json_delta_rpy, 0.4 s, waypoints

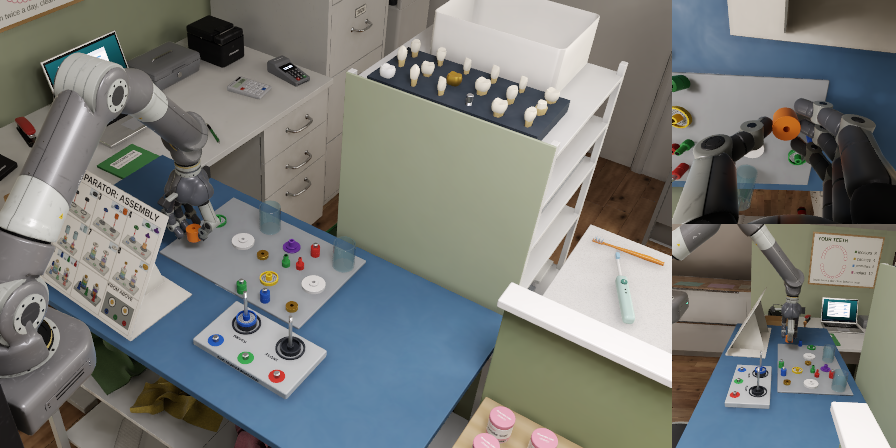R 651 47 88, 1 0 -100, 15 99 0, 33, tips 0 -26 175, 30 21 177, 0 30 179, -30 21 177. Base. Camera -502 -842 1274, 71 31 -63, 44 -90 4

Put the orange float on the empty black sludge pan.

{"arm": {"position": {"x": -71.4, "y": -144.5, "z": 37.1}, "rotation": {"roll": 1.1, "pitch": 0.1, "yaw": 0.0}, "grip": 0.12, "thumb": {"thumb_x": 0.0, "thumb_y": 6.6, "thumb_z": -1.9}, "index": {"index_x": 0.0, "index_y": 0.1, "index_z": 0.0}, "middle": {"middle_x": 0.0, "middle_y": -11.8, "middle_z": -3.0}, "ring": {"ring_x": 0.0, "ring_y": 0.1, "ring_z": 0.0}}}
